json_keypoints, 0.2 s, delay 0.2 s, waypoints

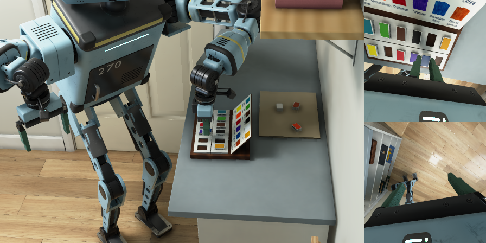R 420 -426 278, 0 0 -100, 0 -100 0, 110. L 469 98 70, 0 1 -100, 73 -68 -1, 21. Base. Camera 1687 -821 1286, -66 44 -61, 59 81 -5
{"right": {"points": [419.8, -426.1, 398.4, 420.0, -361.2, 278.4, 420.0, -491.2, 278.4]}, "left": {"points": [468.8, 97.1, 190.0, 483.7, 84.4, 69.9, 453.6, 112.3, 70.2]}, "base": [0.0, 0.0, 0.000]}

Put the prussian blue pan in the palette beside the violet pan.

{"right": {"points": [419.8, -426.1, 397.5, 419.8, -361.1, 277.5, 419.8, -491.1, 277.5]}, "left": {"points": [465.1, 85.5, 179.0, 478.8, 74.2, 59.0, 451.7, 97.9, 59.1]}, "base": [0.0, -0.2, -0.001]}
